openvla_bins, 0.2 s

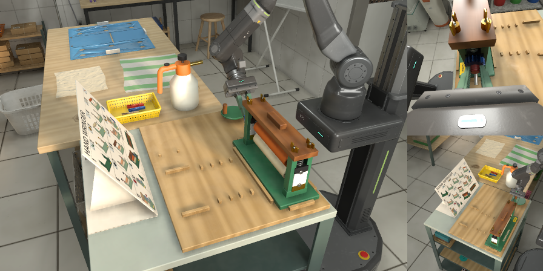R 155 -83 1192, 27 94 -22, -94 20 -26, 21. Base. Camera 741, -2 -82 -57

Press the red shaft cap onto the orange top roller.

128 128 127 128 128 128 1 128 128 128
